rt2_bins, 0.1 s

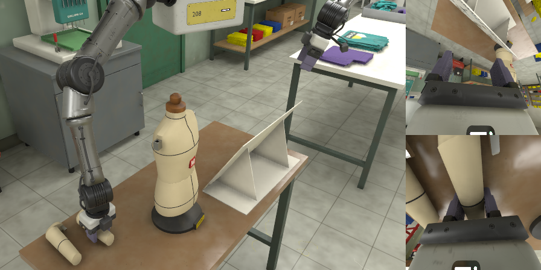R 323 -566 18, -14 -4 -99, -30 96 0, 39. L 356 212 440, -21 -27 -94, 76 -65 2, 78. Base. Camera 1152 -762 877, -70 49 -53, 56 83 3

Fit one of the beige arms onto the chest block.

0 127 128 134 128 128 128 181 128 128 128 128 128 128 44 128 128 128
